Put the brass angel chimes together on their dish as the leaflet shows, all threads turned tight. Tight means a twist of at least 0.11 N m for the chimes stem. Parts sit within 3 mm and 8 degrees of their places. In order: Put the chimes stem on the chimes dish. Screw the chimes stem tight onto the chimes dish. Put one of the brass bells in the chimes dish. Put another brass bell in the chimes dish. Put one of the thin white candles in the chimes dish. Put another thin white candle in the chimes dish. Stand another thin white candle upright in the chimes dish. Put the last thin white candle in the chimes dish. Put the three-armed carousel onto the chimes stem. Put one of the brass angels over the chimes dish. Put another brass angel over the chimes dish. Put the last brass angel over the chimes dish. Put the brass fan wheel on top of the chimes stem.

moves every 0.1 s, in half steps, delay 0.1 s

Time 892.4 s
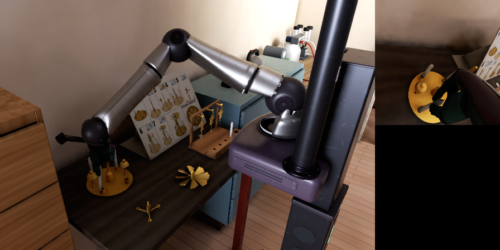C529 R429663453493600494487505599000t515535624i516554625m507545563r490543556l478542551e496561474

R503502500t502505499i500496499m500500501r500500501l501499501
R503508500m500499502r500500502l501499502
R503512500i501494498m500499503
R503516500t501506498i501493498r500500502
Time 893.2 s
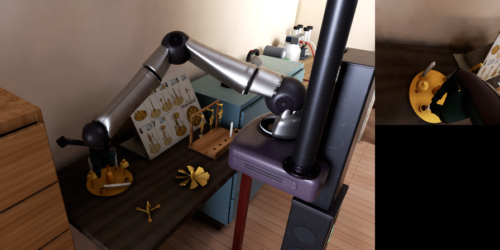C529 R429666453493600494487505599000t515537624i517552626m507544568r490541561l478540555e496562474

Rt500504500
R504498499t500497500i500503500
R518498487502496499500t500485500i498518500
R536498471502490499500t500484500i499516500
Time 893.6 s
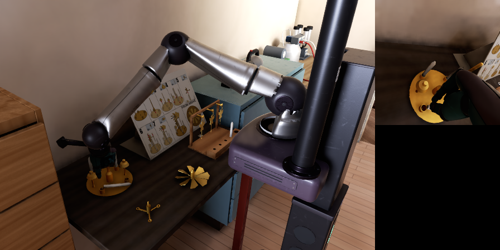C529 R429666453493600494486505599000t515538625i517553626m507544574r490540566l478539560e496562474

R565498465505480496500i499515500
R587500472508470493500
R580512510509466492500
R557524548509468492500
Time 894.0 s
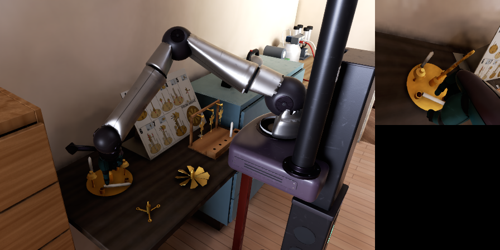C529 R439666448496600496475503597019t515523625i516570626m507544574r490540566l478539560e497559474

R529530567506476495500
R514528565505484496500
R507518544
hold
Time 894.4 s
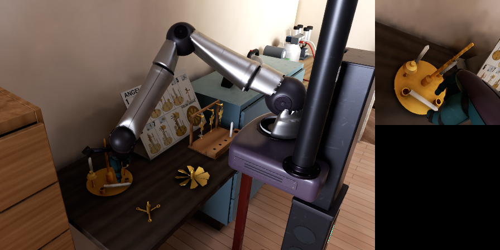C529 R444671459500600500463500593020t515523625i515571626m507544574r490540566l478539560e500557479

R504502510500498500500
hold
hold
hold
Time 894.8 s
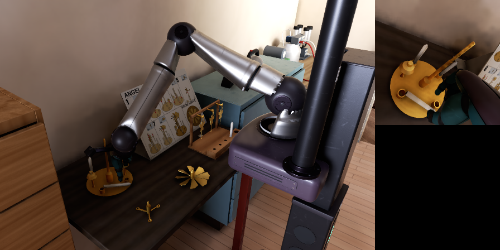C529 R444672460500600500462500592020t515523625i515571626m507544574r490540566l478539560e500557480

R499514498500498500500
R497532497500496500500
R497550497
R499554498500496500500
R500548500
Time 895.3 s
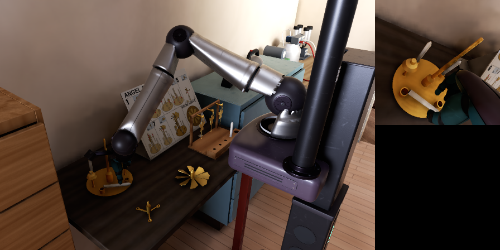C529 R443677459500600500460500592020t515523625i515571626m507544574r490540566l478539560e498562479

R500536500
R502522499
hold
R503502500
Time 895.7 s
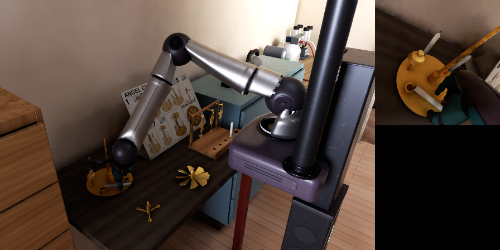C529 R443683459500600500459500591020t515523625i515571626m507544574r490540566l478539560e496565478

hold
hold
Rt500506500i500493500
hold
Rt500506500i500493500
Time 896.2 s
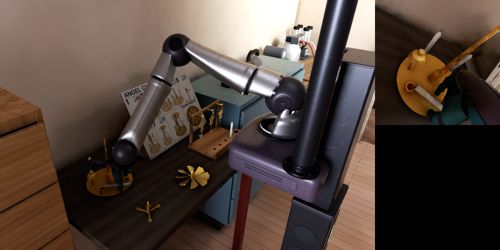C529 R443683459500600500460500591016t515525625i515568626m507544574r490540566l478539560e496565478

Rt500505500i500493500
Rt500504500i501493500
Rt500504500i501493500
Rt500505500i501493500
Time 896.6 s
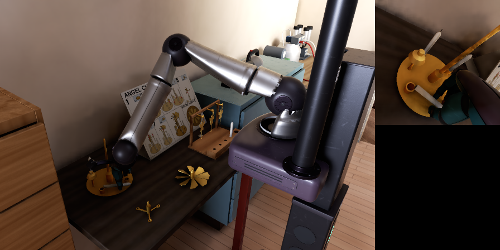C529 R443683459500600500460500591005t515531625i516559626m507544574r490540566l478539560e496565478

Rt500505500i501493499
Rt500501500i500496499
Rt500505498i501493497r500500499l501500499
Rt501511496i502490496m500500497r500500497l501500497
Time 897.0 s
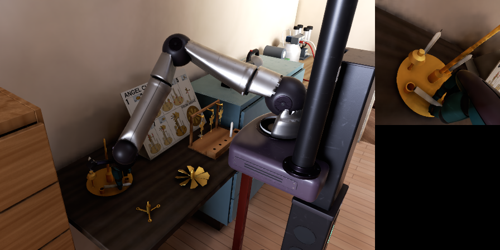C529 R443683459500600500460500591002t515533625i516555626m507544574r490540566l478539560e496565478

hold
Ri501491497m500500497r500500497l501500497
Rt501509498m500500497r500500497l501501497
Rm500500497
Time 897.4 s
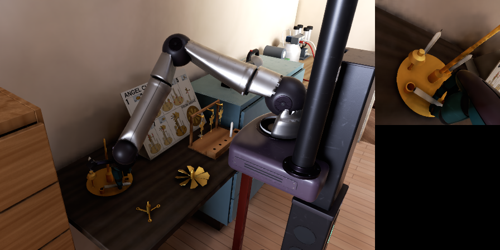C529 R443683459500600500460500591000t515534624i516555626m507544570r490540562l479539556e496565478

Ri501490497m500500497r500500497l500500498
Rt501509497m500500497r500501497l500500498
hold
Rm500500497r500501498l500501498
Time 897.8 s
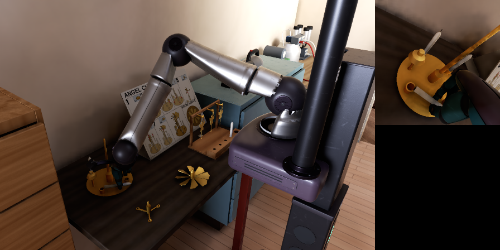C529 R443683459500600500460500591000t515534624i516555626m507544567r490540559l479540553e496565478

R503490500
R503476500m500500497r500501498
R503460500
R501448502m500501499l500501499
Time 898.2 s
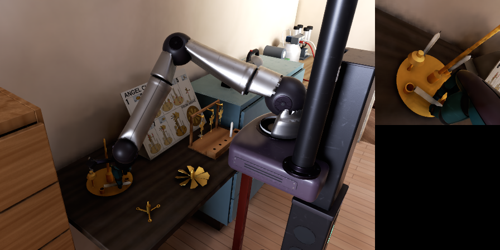C529 R443680459500600500459500591000t515534624i516554626m507544563r490541557l478541552e497563479

R511450498502494499500r499501499
R527464495505482496500
R550488491506468492500e515474508
R575514488509452487500e510484505
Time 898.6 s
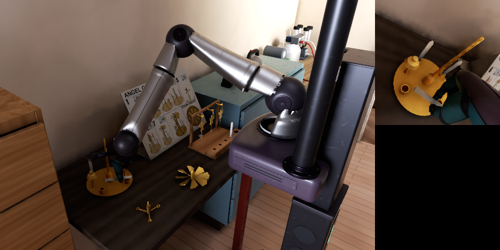C529 R445674459501600501455500589001t515534624i516554626m507545563r490542556l478542551e499558479

R589532487511444485500e505496506
R592540484513442484500
R580538486510450487500
R566530488509460489500
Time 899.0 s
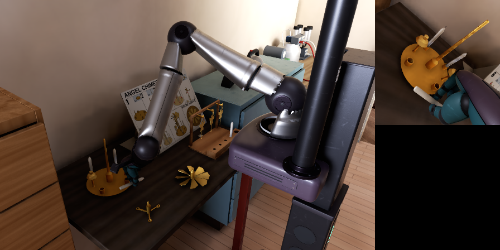C529 R459680457508599510429499570001t515534624i516554626m507545563r490542556l478542551e500556480

R549520492506472492500
hold
R514504498
hold
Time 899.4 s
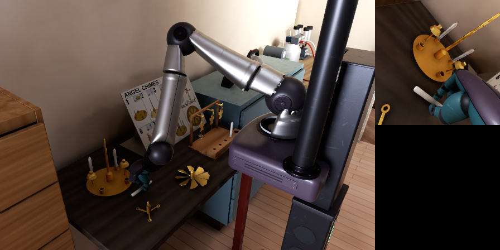C529 R465682456510599513421500561001t515534624i516554626m507545563r490542556l478542551e500557479

R503500500
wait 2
R501500502
R503506500
R503510500
R503512500
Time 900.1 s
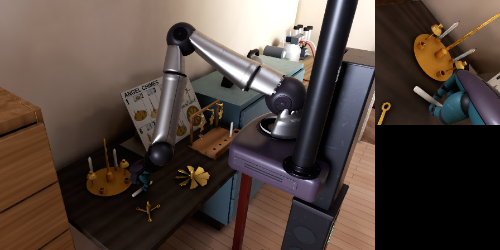C529 R465683456511599513421500561001t515534624i516554626m507545563r490542556l478542551e500557479

R503510500
R503508500
R503506500
R503498500
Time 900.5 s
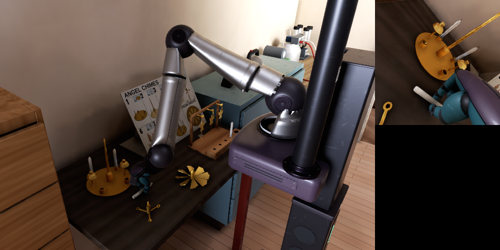C529 R465685456511599513421500561001t515534624i516554626m507545563r490542556l478542551e499559479

hold
hold
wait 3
Rt501507498i501493497r500501500
R503496500t500502499i500498499r500501500
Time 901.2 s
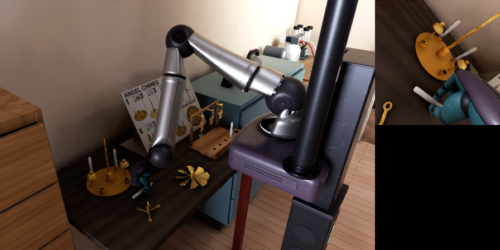C529 R465685456511599513421500561001t515534624i516554626m507545563r490542556l478542551e499559479

Rt500499500i500501500r500499500
R501494502498498501500t500497500i500503500r500499500
R504494505491498508500t500495500i499505500
R509492511480498517500t500484500i498519499m500499505r500499504l500499504
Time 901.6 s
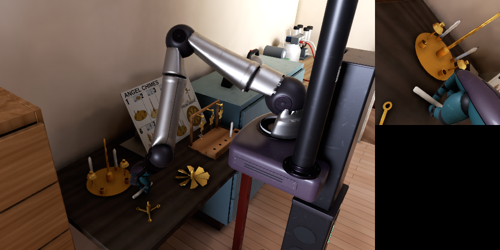C529 R465684456511599513421500561004t515532624i516556626m507545563r490542556l478542551e499558479

R514490517467498526500t500489500i499516500m500500505l500499503
R520490523455498534500t500495500m500499504r500499507l501498506
R524492524445498540500i500502500m500498505l501500503e593532647
R528494526439498545500m500499505r500500504l500500503
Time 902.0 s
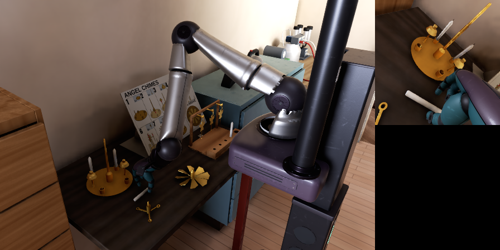C529 R466683458499600500420499560024t515520624i515572626m507545568r490541561l478540555e505557489

R527496525439498545500m499500505r500500502l500500502
R524498522442498542500r500500502
R520498517452498536500
R515498514464500529500m500500501r500500501l501500501
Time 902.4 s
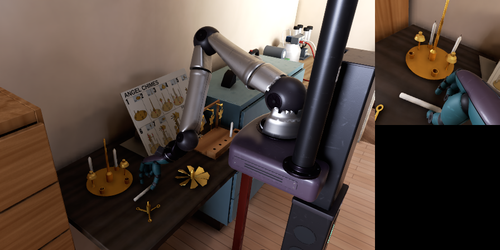C529 R469683461475590465419500559021t515521624i515572626m506543573r490540565l478540558e529571518

R511498509476500518500
hold
Rl500499501
hold
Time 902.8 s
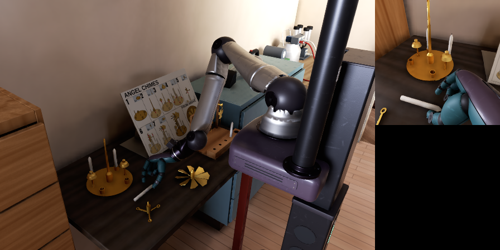C529 R470682462467582454419500559021t515521624i515572626m506543574r490540566l479540559e538577525

hold
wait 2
R500500500
R499502498
hold
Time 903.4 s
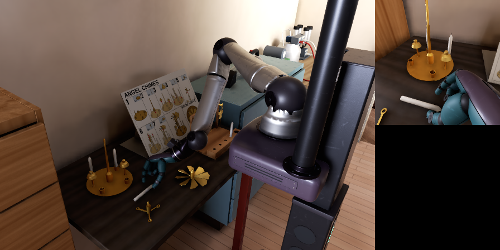C529 R470682462466582453419500559021t515521624i515572626m506543574r490540566l479539560e539578525

hold
hold
R506506495500496500500
R508512491500492500500
R508518491
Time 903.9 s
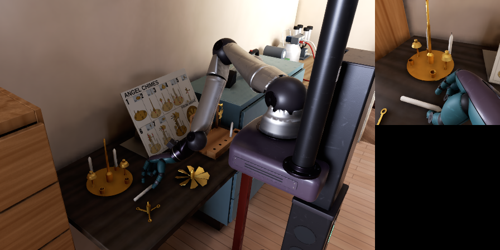C529 R470683462466582453419500559021t515521624i515572626m506543574r490540566l479539560e539578525

R506516492
R505512496
hold
hold
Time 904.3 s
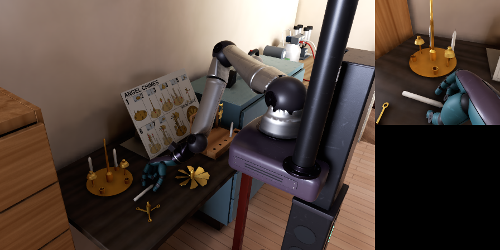C529 R471685460468582452417500556021t515522624i515572626m506543574r490540566l479539560e539581525

hold
Rt499505500i500494500
hold
hold
Rt499505500i500492499
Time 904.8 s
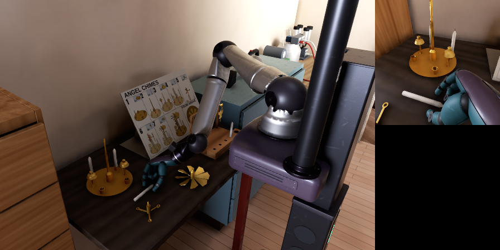C529 R471685461467582452417500556018t516524625i515571626m506543574r490540566l479539560e539581525

Ri500492499
Rt499505500
Rt499505500i500495500
Ri500496500
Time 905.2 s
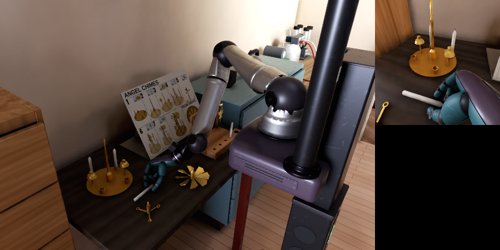C529 R471685460468582452417500556011t516528625i516564625m506543574r490540566l479539560e539581525

Rt498506499i500495500
Rt498506500i500495500
Rt498506500i500494500
Rt499505500i501494500
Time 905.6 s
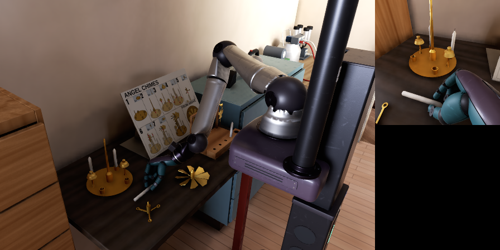C529 R471685461468582452417500556003t516534625i516560626m506543574r490540566l479539560e539581525

Rt499506499i501493499
Rt498504499i500497499
Rt499506498i501493498m500500499l500500499
Rt499511496i501490496m500500497r500500497l501500497
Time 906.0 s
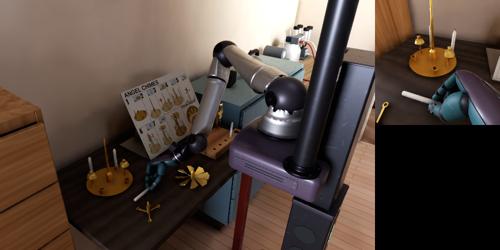C529 R471685460468582452417500556000t517536625i516557626m506543574r490540566l479539560e539581525

hold
Ri501490497m500500497r500500497l501501497
Rm500500497r500500497l501501497
hold
